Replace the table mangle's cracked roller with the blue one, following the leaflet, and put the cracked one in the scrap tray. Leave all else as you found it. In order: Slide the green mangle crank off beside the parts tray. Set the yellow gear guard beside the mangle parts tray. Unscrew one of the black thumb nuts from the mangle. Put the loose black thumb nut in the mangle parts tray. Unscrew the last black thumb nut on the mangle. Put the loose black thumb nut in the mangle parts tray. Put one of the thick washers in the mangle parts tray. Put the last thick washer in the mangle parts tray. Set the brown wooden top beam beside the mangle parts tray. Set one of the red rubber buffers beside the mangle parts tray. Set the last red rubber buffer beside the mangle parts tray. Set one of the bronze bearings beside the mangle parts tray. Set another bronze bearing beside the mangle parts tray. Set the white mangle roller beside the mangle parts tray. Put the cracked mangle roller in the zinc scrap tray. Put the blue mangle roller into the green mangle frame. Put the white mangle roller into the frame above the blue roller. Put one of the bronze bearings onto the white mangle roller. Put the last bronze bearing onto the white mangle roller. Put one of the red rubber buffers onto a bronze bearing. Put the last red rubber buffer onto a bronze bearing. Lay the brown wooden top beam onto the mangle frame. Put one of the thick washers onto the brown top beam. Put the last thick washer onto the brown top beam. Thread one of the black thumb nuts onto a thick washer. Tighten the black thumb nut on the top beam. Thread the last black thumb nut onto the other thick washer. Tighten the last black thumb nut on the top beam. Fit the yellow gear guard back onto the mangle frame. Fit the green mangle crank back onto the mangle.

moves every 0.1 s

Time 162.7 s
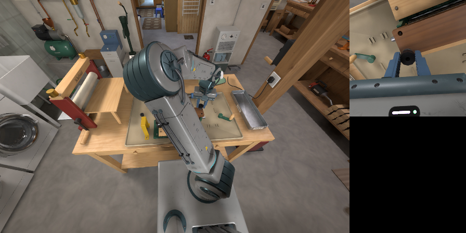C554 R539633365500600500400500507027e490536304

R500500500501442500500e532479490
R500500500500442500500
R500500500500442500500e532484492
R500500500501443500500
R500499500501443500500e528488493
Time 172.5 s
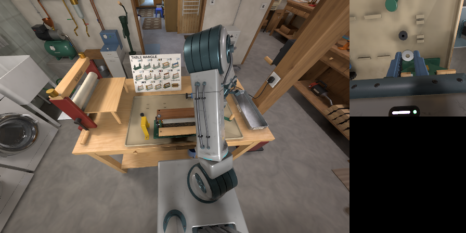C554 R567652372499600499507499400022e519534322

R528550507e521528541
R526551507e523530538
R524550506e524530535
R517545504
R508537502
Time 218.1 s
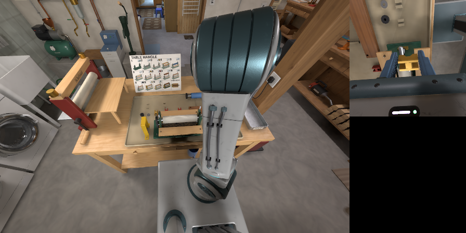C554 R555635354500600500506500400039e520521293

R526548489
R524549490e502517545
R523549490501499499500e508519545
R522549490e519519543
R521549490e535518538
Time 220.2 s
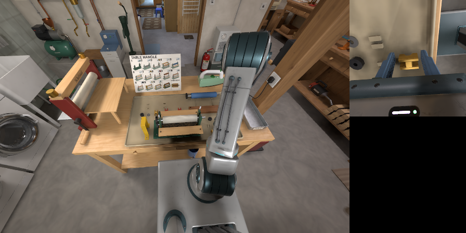C554 R572677346500600500507500400050e545536326

R492456500
R487451501
R482450502
R478451503499500500514
R475452504
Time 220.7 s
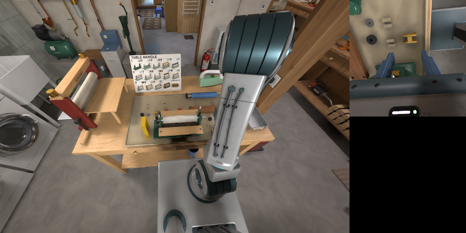C554 R565652348500600500507500400064e533523304

R471455505
R468457505
R463463505
R457469507500500501500
R452480508
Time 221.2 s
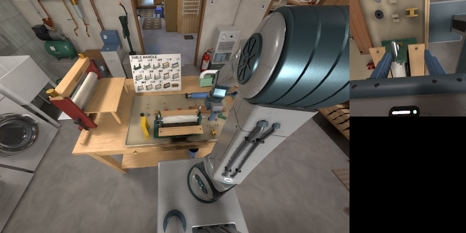C554 R547631351500600500507500400064e535518283

R449491509
R447503508
R448512508
R450518508
R452522508
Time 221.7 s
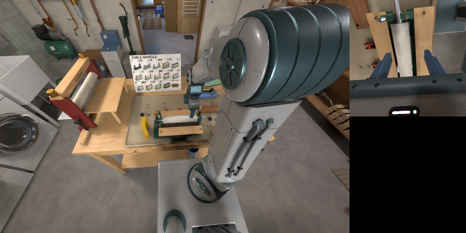C554 R520633355500600500507500400064e528519287

R458522507
R467518505e476507516
R480511503
R491504501
hold
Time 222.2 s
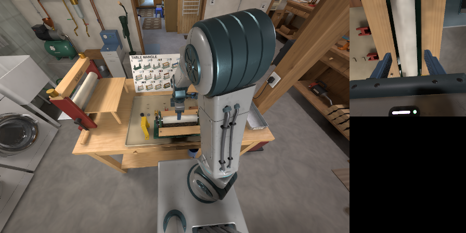C554 R506641357500600500507500400064e518522294

hold
hold
R501512500500499500500
R501524501
R501532501
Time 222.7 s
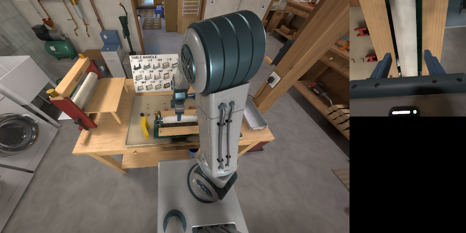C554 R506644357500600500508500400064e516523297

R500531501
R501525500
R500518500
R500509500
R500503500
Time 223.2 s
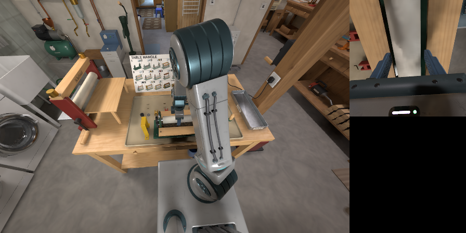C554 R506657357500600500508500400064e512527305

hold
R500500500500500500460
R500500500500500500460
R500500500500500500460
R500500500500500500490
R500498500500500500490
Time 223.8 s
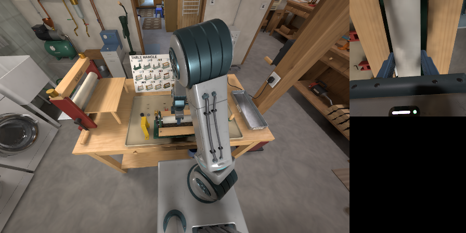C554 R506657357500600500508500400047e511527306

R500491500500500500490
R500482500
R500474500
R501471500
R501480500
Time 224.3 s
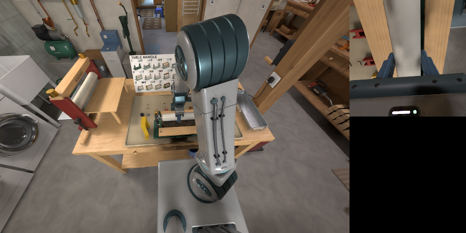C554 R506649357500600500508500400047e515524299

hold
hold
hold
R500486500
R500473500
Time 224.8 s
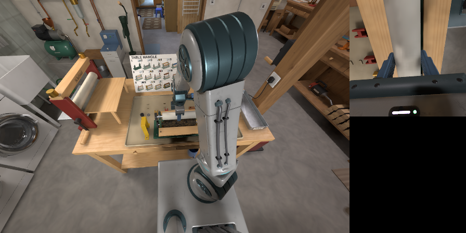C554 R506646357500600500508500400047e516523297

R500465500
R501465499
R499469501
R497476503
R491486511
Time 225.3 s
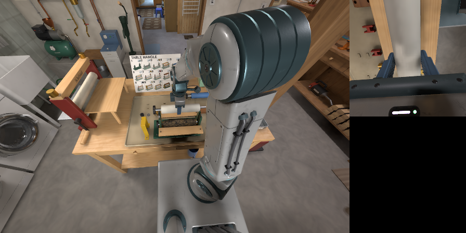C554 R506631358500600500508500400047e523520289

R483495519
R474505529e473512525
R469511535e466517532
R467516538
R467520537
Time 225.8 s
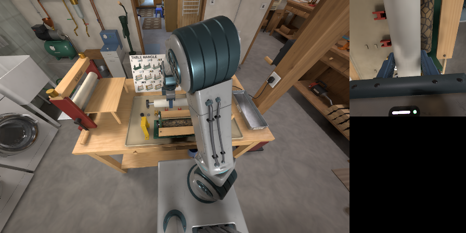C554 R493635373500600499508499400047e510526302

R469526535
R470529534
R471531533
R471531533
R471531533
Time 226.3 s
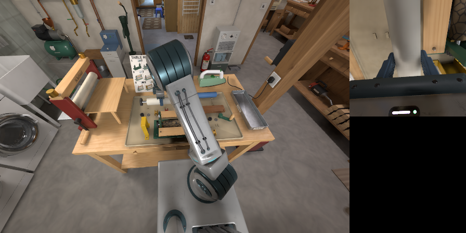C554 R477651390500600499508499400047e496542320

R471530533
R472531532e479542528
R473531531e480544526
R476532527
R481530522
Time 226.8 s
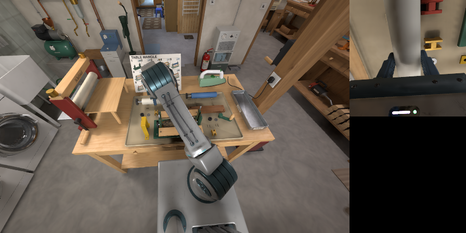C554 R462669407501600499508499400047e486564335

R490527513
R496521505
R500514501
R500508500
R500503500
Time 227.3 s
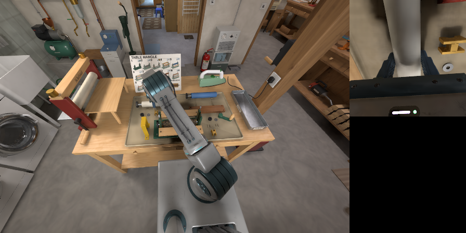C554 R459680410500600500508500400047e484574340

hold
hold
R500501500500500500514
R500502500500500500510
hold
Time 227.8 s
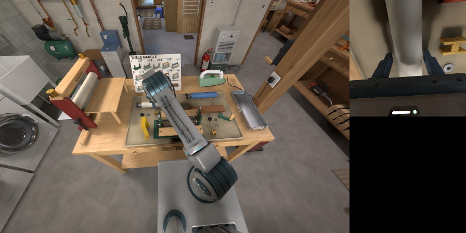C554 R459681411500600500508500400061e483574340

R501501499
R501492499
R501480499
R501471499
R502470498
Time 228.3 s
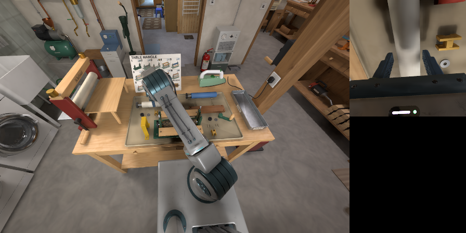C554 R459674410500600500508500400057e485570338

R507474493
R514479484e505474485
R523481474e508466479
R530481465e513460475
R534481461500500500496e517459473
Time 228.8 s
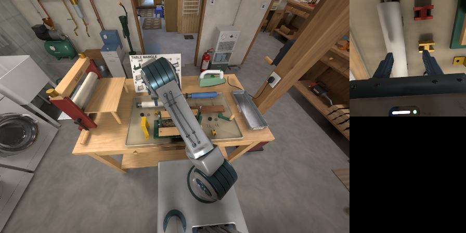C554 R468663400500600500507500400057e489554329

R535483459
R535485459
R536486459
R537487459
R537489458
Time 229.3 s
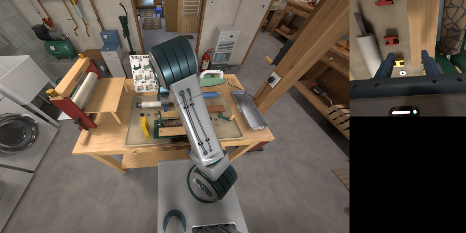C554 R486654379500600501508501400053e501536315

R536492458
R536495458
R532497463
R526498471e514488482
R516498482
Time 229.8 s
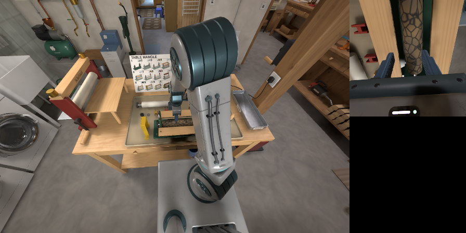C554 R503652359500600501508501400053e512526302

R506499492
hold
hold
R500500500
R501506500
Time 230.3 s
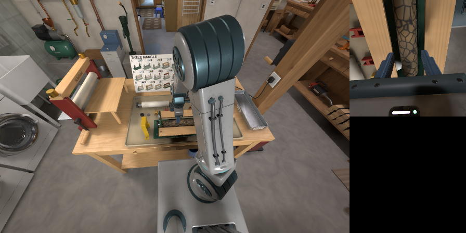C554 R505652357500600500508500400053e513525301

R501518500
R500528500
R500532500
R500529500
R500522500500501500500
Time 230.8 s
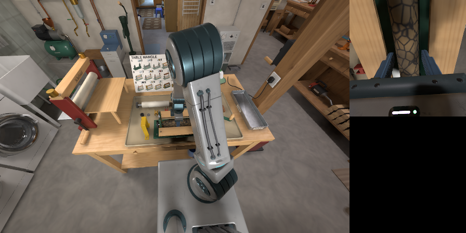C554 R505665357500600500508500400053e509530311

R500513500
R500505500500500500500
R500501500
hold
R500500500500500500460
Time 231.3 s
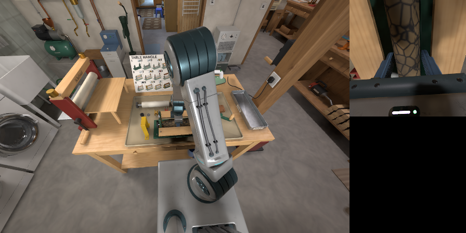C554 R505668357500600500507500400053e508532314

R500500500500500500460
R500500500500500500460
R500500500500500500490
R500496500500500500490
R500488500500500500490
R501478500
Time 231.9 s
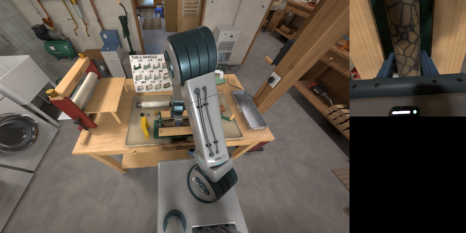C554 R505668357500600500507500400047e509531312

R501470500
R500465500
R500464500
R500467500e509490477
R501472500
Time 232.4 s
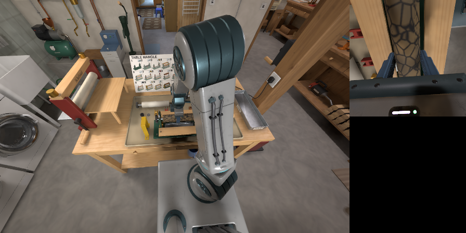C554 R505651357500600500507500400047e514525300

R500480500
R500489500
hold
hold
R501486500
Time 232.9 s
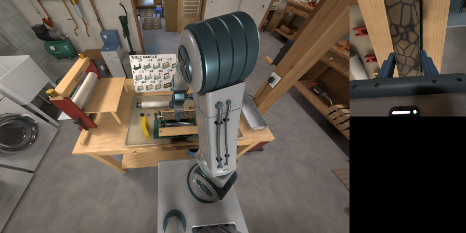C554 R505646357500600500507500400047e516523297

R501472499
R501462499
R501462499
R504465502500502500500
R511469504500505500500
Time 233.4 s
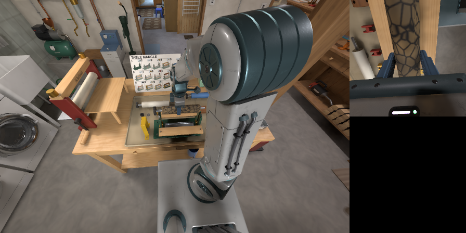C554 R506630357500600500506500400047e524519288

R523476507500508500500
R535483511500511500500
R546491515500514500500
R553496517500516500500
R556501517500517499500
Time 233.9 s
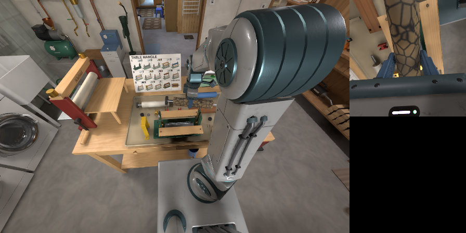C554 R525623363499600500485500401047e528519288

R556504517500517499500
R555507517500517499500e494508527
R555509517500517500500
R554511517500517499500
R554513517500517499500
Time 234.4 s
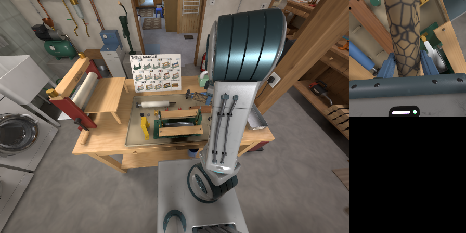C554 R554628372499600499455499411047e526523302

R554514517500517499500
R554514517500517499500
R554514517500517499500
R553515516500517499500
R553515516500517500500e519526538
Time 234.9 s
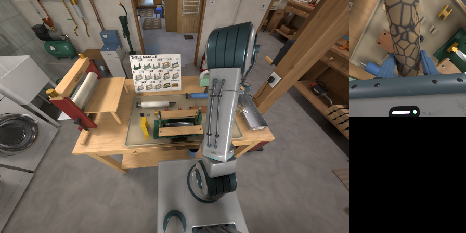C554 R582637381500600499430499429047e533533323

R553514516501517500500
R554514517501517499500
R554514516500517499500
R553513517500517499500
R553513517500517499500e533537526
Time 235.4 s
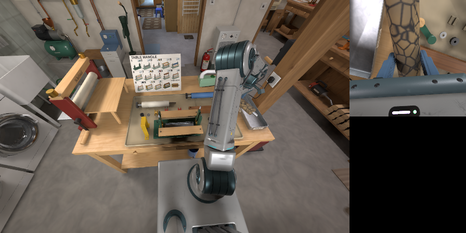C554 R610646390500600500411500454047e547549340

R553512517500517500500e535540523
R554511516500517500500
R554510517500517499500
R552510516500516499500
R542509514501513500500
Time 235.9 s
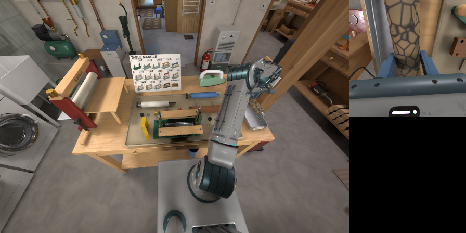C554 R638654399500600499401500483047e569572349

R531506510501510500500
R516501505
hold
hold
hold
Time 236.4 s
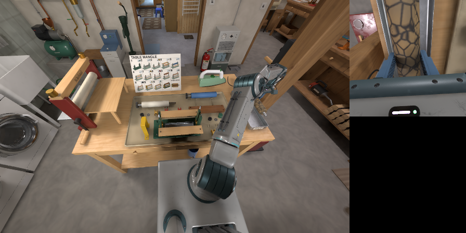C554 R646656401500600500400500492047e578580348

hold
hold
hold
R500496499
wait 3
R502507500
R505518500
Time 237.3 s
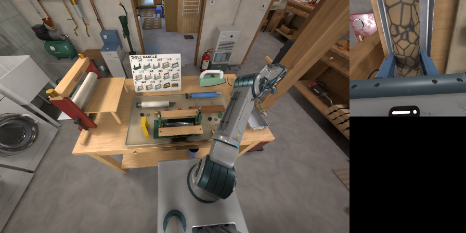C554 R647657402500600500400500492047e578581349

R506527499499500500500
R505528500
R503528499
R501526499
R500522499e500514504
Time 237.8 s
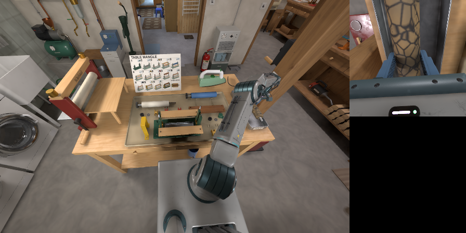C554 R649673401500600500400500492047e581590349

R499517500
R499512500
R500507499
R500502499
hold
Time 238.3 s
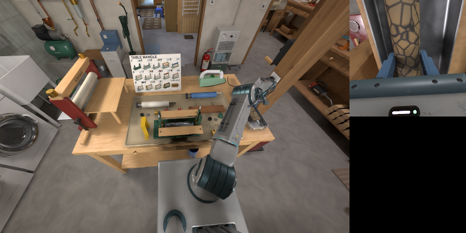C554 R649681401500600500400500492047e582595351

hold
hold
R500498499
R500499499
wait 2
R500501499500500500514
R500501500500500500510
hold
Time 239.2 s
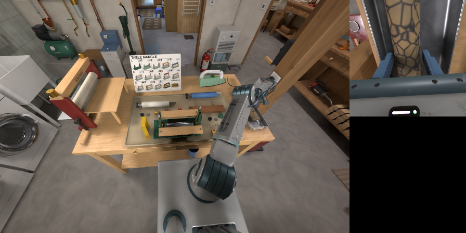C554 R649681402500600500400500492057e582595351

R499501500
R499494499
R499481500
R499472500
R497472501500498500500
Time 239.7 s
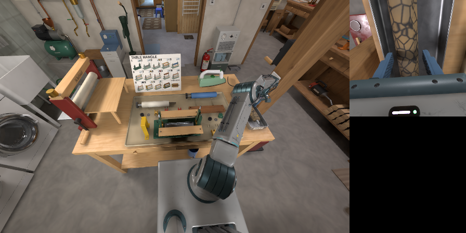C554 R649673402500600500400500491057e581591350

R489476505500493500500
R476480512500485500500
R464483517500478500500
R456483521500474500500e469481508
R453484522500472500507
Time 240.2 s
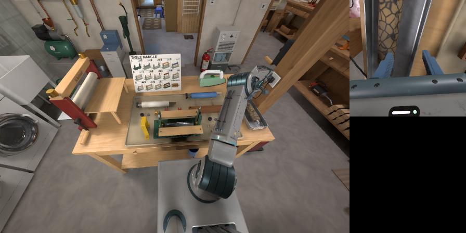C554 R633663409500600500409500459060e571581352

R451485524500471500500
R451486523500470500500
R451486523500471500500
R451487524500471500500
R451487524500471500500
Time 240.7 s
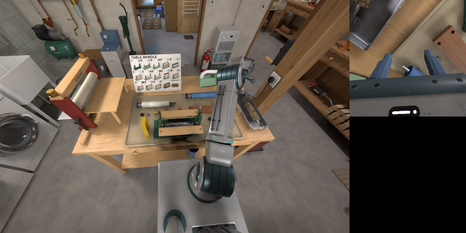C554 R607656422500600500443500418064e557573354

R451488523500471500500
R451487523500471500500e477498504
R451488523500471500500
R451488523500471500500
R457488520500475500500
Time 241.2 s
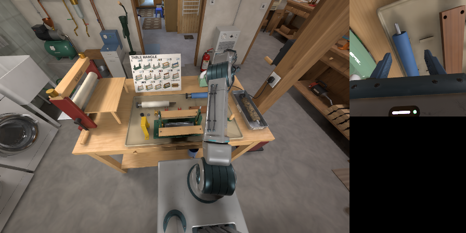C554 R582650434500600500492500400064e546572355

R467490516500480500500
R479494510500487500500
R491498505
hold
hold
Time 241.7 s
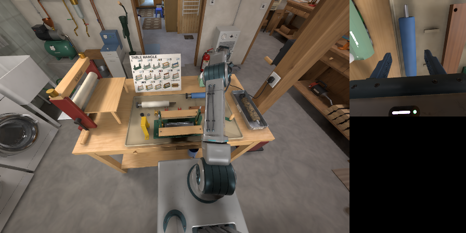C554 R574648437500600500507500400064e543574356

hold
hold
R492509499
R484519498
R474530498
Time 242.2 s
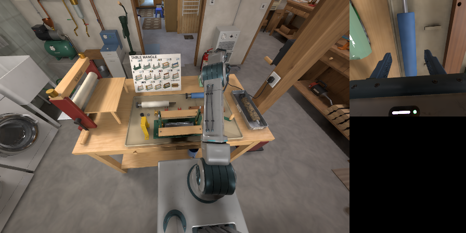C554 R570653437500600500507500400064e541573356

R470536498
R472539497
R478538498e484512505
R487537499
R495535499
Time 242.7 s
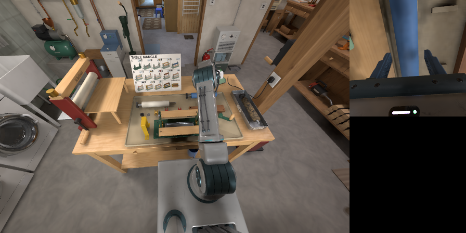C554 R559672436500600500507500400064e533578358

R499526500
R500516500
R500508500
hold
hold
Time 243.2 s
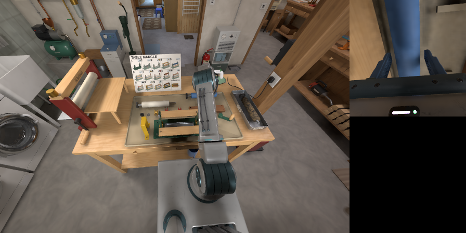C554 R559679436500600500507500400064e533582360

R500499500500500500460
R500499500500500500460
R500499500500500500460
R500500500500500500490
R500499500500500500490
R500493500500500500490
